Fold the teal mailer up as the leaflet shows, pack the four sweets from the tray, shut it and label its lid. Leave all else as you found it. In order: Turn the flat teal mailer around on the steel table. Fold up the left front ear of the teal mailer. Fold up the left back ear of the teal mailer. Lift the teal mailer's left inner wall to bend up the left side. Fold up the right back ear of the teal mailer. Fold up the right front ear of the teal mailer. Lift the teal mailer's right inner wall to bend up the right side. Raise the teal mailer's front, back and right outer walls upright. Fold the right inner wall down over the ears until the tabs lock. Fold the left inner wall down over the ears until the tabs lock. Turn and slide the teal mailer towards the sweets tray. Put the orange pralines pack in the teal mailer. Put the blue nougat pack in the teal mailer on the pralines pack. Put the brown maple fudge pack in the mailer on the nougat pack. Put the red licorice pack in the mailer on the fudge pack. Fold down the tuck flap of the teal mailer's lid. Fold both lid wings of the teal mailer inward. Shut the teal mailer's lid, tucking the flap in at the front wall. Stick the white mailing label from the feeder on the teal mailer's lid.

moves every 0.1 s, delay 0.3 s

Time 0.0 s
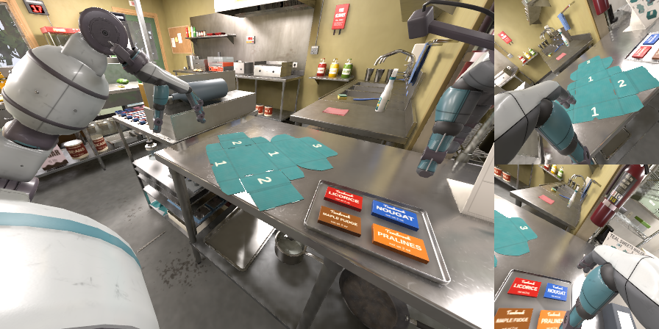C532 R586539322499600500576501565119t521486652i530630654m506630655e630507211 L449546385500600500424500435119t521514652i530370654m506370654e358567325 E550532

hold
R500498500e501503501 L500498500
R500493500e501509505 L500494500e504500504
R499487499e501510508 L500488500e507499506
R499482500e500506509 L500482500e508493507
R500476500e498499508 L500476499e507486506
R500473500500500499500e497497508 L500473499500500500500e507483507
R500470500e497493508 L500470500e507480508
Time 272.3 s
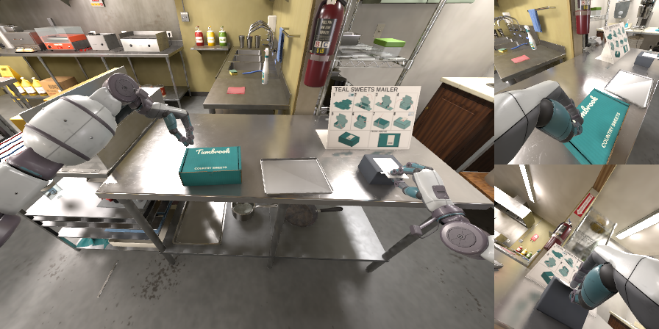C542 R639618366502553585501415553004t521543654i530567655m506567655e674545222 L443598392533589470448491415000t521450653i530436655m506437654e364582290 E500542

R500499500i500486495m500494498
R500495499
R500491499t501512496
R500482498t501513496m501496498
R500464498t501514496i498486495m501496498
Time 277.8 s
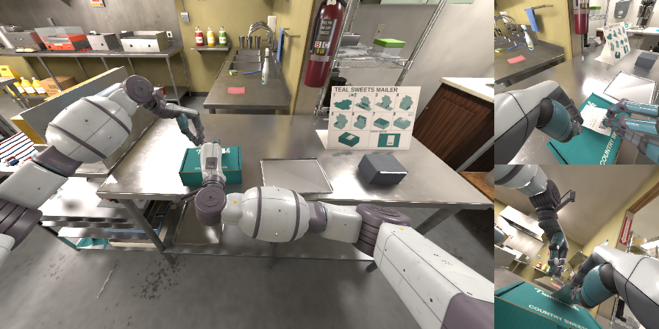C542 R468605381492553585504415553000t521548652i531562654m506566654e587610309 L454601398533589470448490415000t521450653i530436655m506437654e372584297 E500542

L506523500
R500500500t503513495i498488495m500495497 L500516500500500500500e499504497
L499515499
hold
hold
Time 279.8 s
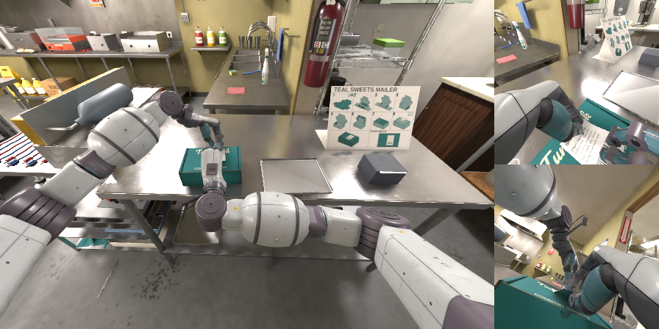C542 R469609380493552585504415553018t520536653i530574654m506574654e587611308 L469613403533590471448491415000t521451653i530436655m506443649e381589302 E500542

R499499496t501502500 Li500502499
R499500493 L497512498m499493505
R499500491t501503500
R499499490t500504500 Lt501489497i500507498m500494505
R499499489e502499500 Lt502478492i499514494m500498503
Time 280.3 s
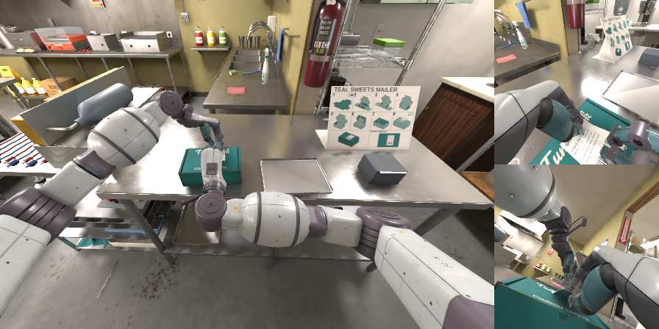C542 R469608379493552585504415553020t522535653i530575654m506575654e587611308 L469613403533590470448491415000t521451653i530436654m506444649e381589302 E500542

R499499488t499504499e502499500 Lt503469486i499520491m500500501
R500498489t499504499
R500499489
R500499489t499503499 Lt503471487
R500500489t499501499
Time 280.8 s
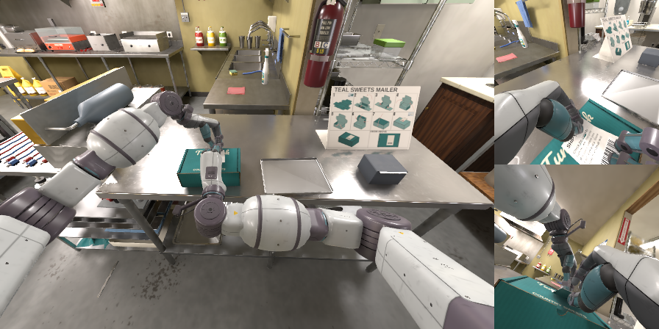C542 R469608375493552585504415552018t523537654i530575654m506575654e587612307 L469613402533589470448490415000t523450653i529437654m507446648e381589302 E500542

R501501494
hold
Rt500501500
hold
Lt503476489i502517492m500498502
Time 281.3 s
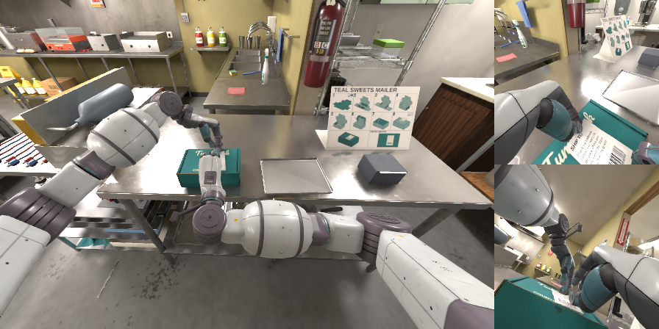C542 R469607370492552585504415553015t521540653i530575654m506575654e588614306 L469613402533589470448491415000t522449652i527436654m507446648e381589302 E500542

Lt502483493i502512495m499496504
R500502502 Lt500491496i502507497m499493505
R500503503 Lt499499499i500501500m498491506
Lt499501499i500499500m498489506
Lt499500499m498490506
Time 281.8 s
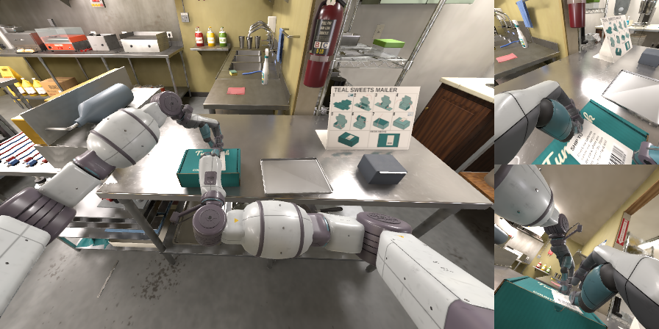C542 R469608370493552585504415553014t521541653i530575654m506575654e588614306 L469613402533589470448491415000t522449652i530437654m507446648e381589302 E500542

R499501502 Lt500488495i499508497m498493505
Lt502477490i499516493m499496503
R504499501t500497500i500504500m500504500 L498507500t502476489i499516493
R518491500t500493500i500508500m500508500e520492499 L498499500t500489494i500504497m498489505
R532484499t500492500i500508500m500508500e533486497 L499492497500500500500t498509500i500489501m497484506
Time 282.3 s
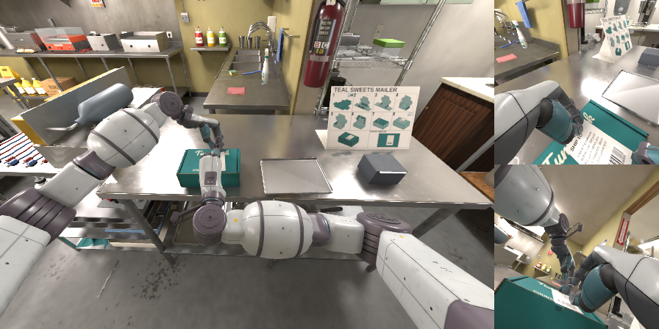C542 R469608370492552585504415553014t521541653i530575654m506575654e588614306 L469613402533590470448491415000t522450651i531436654m506447647e381589302 E500542

R539479499e539483495 L500488487t498520502i499481502m498480506
R540479498e539484492 L501490474t498520503i499483502m499482504
R539479497e539484491 L500494464t499512502m500487502
R538480497e538483489 L499498462t500503501i499497500m501493501
R538479498e538482488 L499502466i499500499m501498500
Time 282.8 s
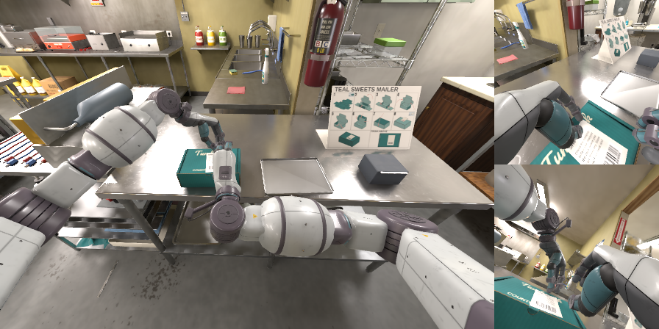C542 R482601369492553585504415553030t521533653i530583654m506583654e599609304 L469610398533590470448491415013t521460651i532423655m504429653e379588300 E500542

R535482498e533483488 L499507472t501499500i499501499m501500500
R521491499 L500511483t501499500
L500512492t500498500i500501500
R499501501 L500513498i500501500
L499516499498500500500t500499500m501500501
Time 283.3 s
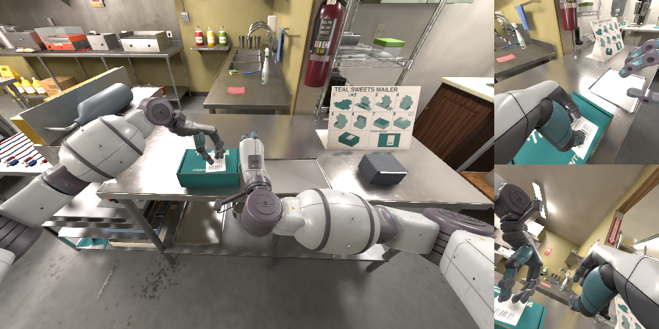C542 R501590368492553585504415553031t521532653i530583654m506583654e618600299 L469610381533590471448491415027t521466653i530418655m505419655e369590291 E500542

L499516499
L499512498t500499501i499501500m500498503
L499502498m499497504
L498489498
L494472499m499497504
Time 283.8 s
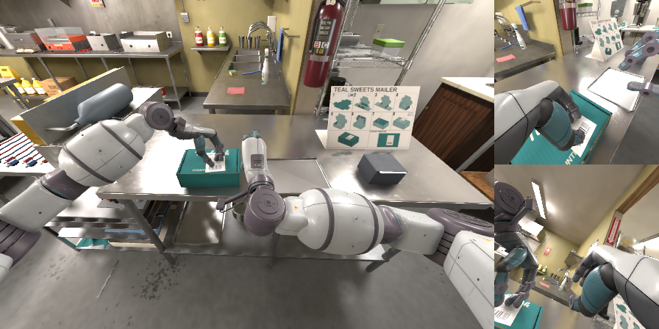C542 R502590368492552585504415553031t521532653i530583654m506583654e619599299 L469612381533590472448493415023t521465653i530419655m507423652e368591289 E500542

L487459502m500499501
L475459505499501500500m500501499
L464468507e488480498
L458474509499502500500e486481495
L456476509
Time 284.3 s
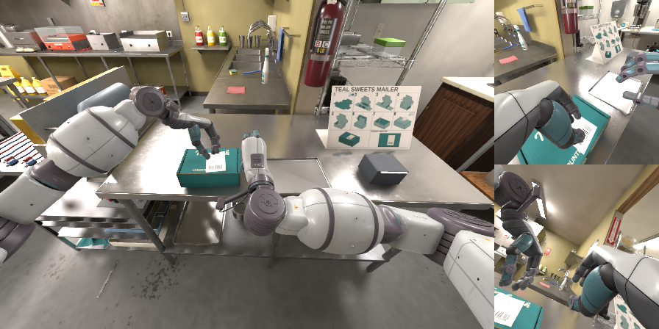C542 R502590368492552585504415553031t521532653i530583654m506583654e620599298 L465600381533590470448491415024t521464654i529420655m506419656e367587290 E500542

L457477508500502500500
L462479507
L478487504
hold
hold
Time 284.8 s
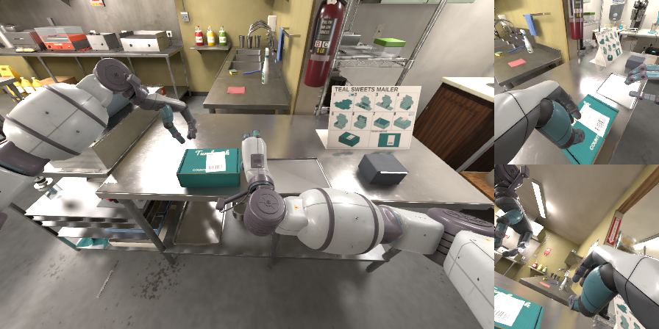C542 R502590368492553585504415553031t521532653i530583654m506583654e620599298 L444586385532589469446491417023t521464654i529420655m506420655e361578288 E500542

L501501501
hold
hold
R500500499
R500499498
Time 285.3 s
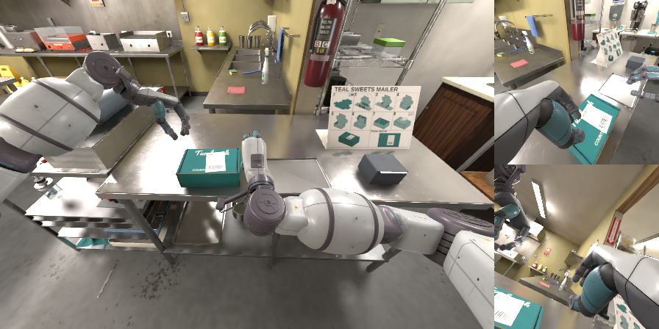C542 R502590368493553585504415553031t521532653i530583654m506583654e620599298 L440584385532589469446490417023t521464654i529420655m506420655e360576288 E500542

hold
hold
hold
L508507502504507501500t500502500i500498500m500498500
L516513505508514502500t500506500i500494500m500494500
L521517506509517503500t500509500i500491500m500491500
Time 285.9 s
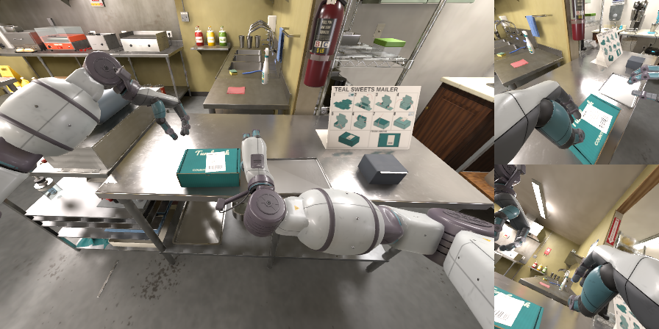C542 R502590368492553585504415553031t521532653i530583654m506583654e620599298 L440584385532589469446490417023t521464654i529420655m506420655e360576288 E500542

L521515507509517504500
L520515506510517504500
L520515505510517503500
L520516505510516503500
L520516506510516503500
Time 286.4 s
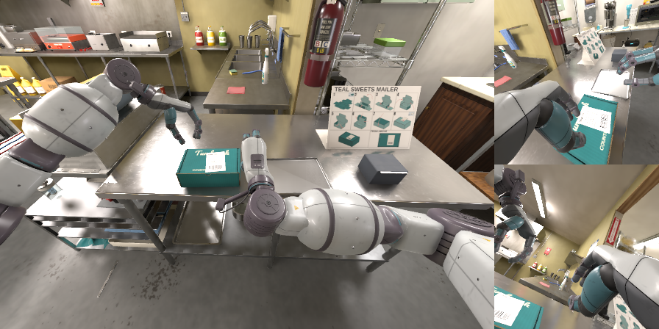C542 R502590367493553585504415553031t521532653i530583654m506583654e619599298 L448591388520595475427498432040t521472654i530412655m506411655e366579293 E500542

L520516506510517503500
L520516505509517504500e514503511
L519515505509517504500e513502510
L518516505509516503500e513503508
L517520504508513502500
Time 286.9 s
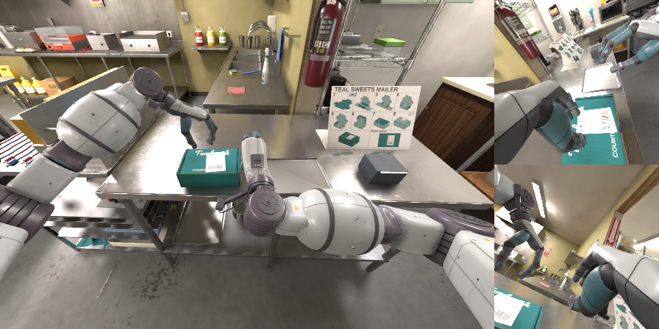C542 R502590368493553585504415553031t521532653i530583654m506583654e620599298 L458599392509599488410503457041t521473654i530411655m506411655e374583299 E500542

L515525503506510502500
L510527501
L505524501
L501516500
L501509500500500500500
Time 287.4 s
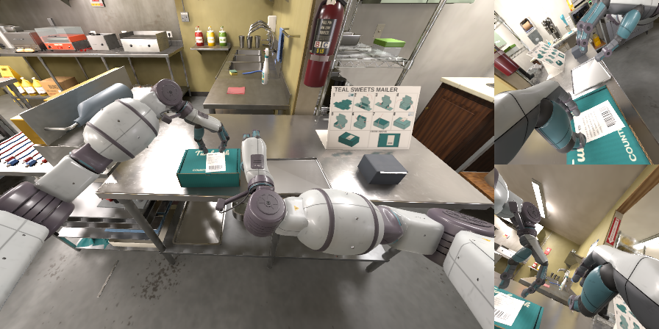C542 R502590368493553585504415553031t521532653i530583654m506583654e620600298 L466610395502600500402502480041t521473654i530411655m506411655e381586303 E500542

L500503500t501500500
L499493501
L495476500m500499500
L490459498499497499500
L478458494497493499500
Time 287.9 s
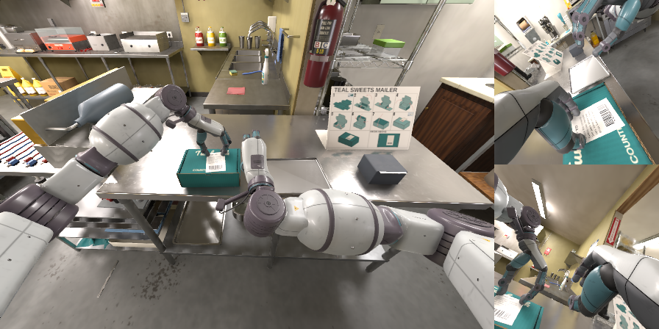C542 R502590368493553585504415553031t521532653i530583654m506583654e620600298 L467613395501600500402501481042t520473653i530411655m506411655e382588303 E500542

L467466491495488499500
L459474491494486498500e472485484
L457476491493486498500
L457476491493487499500
L461477491494488499500
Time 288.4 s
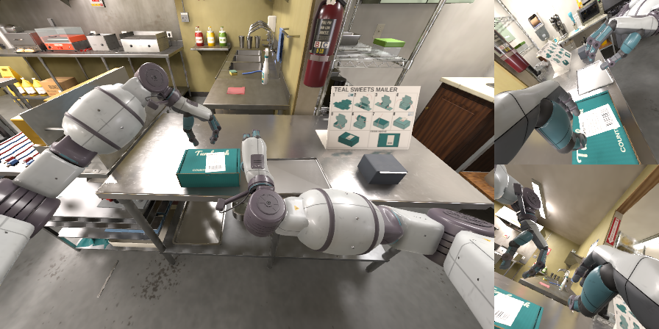C542 R502590368492553585504415553031t521532653i530583654m506583654e619599298 L457595392503600496405502469042t521473653i530411655m506411655e376582302 E500542

L476484494496492500500
L491495498
hold
hold
hold
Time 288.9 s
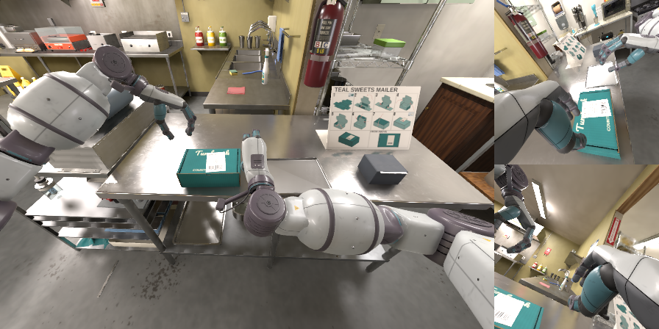C542 R502590368492552585504415553031t521532653i530583654m506583654e620600298 L440585388507599488413500451042t521473653i530411655m506411655e365575294 E500542

hold
L499499499
hold
hold
hold
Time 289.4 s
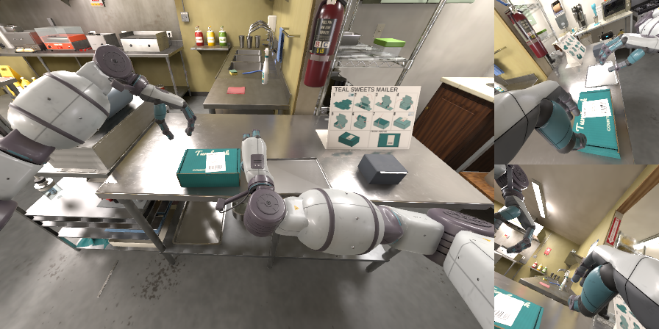C542 R502590368493553585504415553031t521532653i530583654m506583654e620599298 L439585388506599487413499451042t521473653i530411655m506411655e365575294 E500542

hold
hold
hold
hold
hold
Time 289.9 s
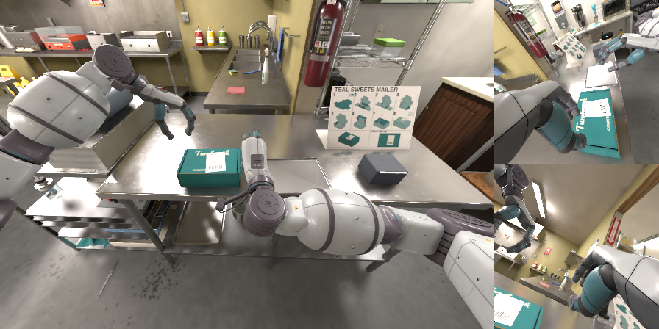C542 R502590368493553585504415553031t521532653i530583654m506583654e620599298 L439585387506599487413499451042t521473653i530411655m506411655e364575293 E500542

hold
hold
hold
hold
hold
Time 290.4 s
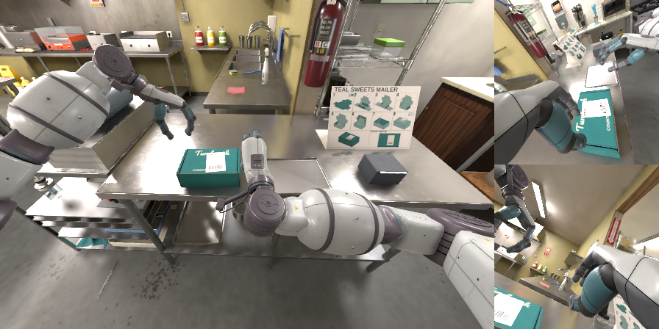C542 R502590368493553585504415553031t521532653i530583654m506583654e620599298 L439585387506599487413499451042t521473653i530411655m506411655e364575293 E500542

done
